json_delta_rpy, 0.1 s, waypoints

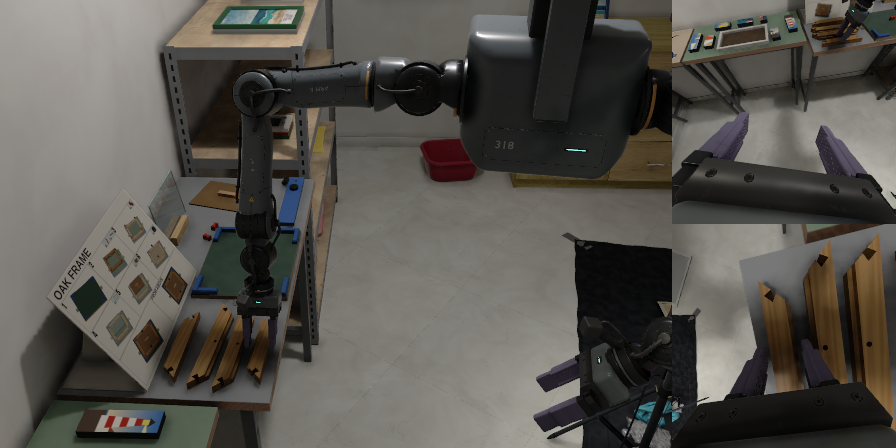R 241 -572 21, 34 4 -94, 12 -99 0, 48. L 522 17 271, 6 -74 -67, -97 11 -22, 94. Base. Camera 1240 -149 1061, -81 -19 -56, -21 98 -2

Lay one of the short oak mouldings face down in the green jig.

{"right": {"position": {"x": 6.3, "y": -0.7, "z": -18.0}, "rotation": {"roll": -0.2, "pitch": 0.0, "yaw": -0.1}}, "left": {"position": {"x": 0.0, "y": -0.2, "z": 0.7}}, "base": {"forward": 0.1, "left": 0.0, "turn_left": 0.0}}
